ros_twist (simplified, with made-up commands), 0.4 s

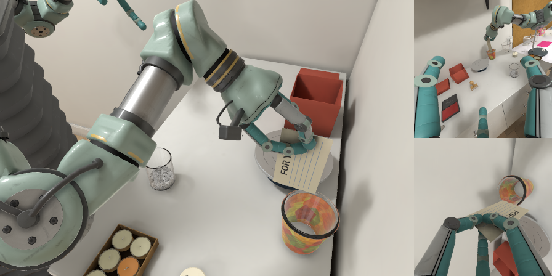R 594 -438 232, 57 -55 -61, -1 74 -68, 2, tips 0 -9 145, 7 3 145, -9 5 145. L 456 95 318, 34 -91 -24, -89 -40 23, 142, tips 0 82 147, 71 -41 147, -71 -41 147. Camera 346 -666 536, 26 68 -69, 92 -39 -4

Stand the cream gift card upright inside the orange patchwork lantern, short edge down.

right_twist: {linear: {x: 0.017, y: -0.065, z: -0.005}, angular: {x: 0.04, y: -0.02, z: -0.05}}
right_gripper: {position: 0.000}
right_thumb: {thumb_x: 0.000, thumb_y: 0.000, thumb_z: 0.000}
right_index: {index_x: 0.000, index_y: 0.000, index_z: 0.000}
right_middle: {middle_x: 0.000, middle_y: 0.000, middle_z: 0.000}
left_twist: {linear: {x: 0.000, y: -0.001, z: 0.000}, angular: {x: 0.00, y: 0.00, z: 0.00}}
left_gripper: {position: 0.142}
left_thumb: {thumb_x: 0.000, thumb_y: 0.000, thumb_z: 0.000}
left_index: {index_x: 0.000, index_y: 0.000, index_z: 0.000}
left_middle: {middle_x: 0.000, middle_y: 0.000, middle_z: 0.000}
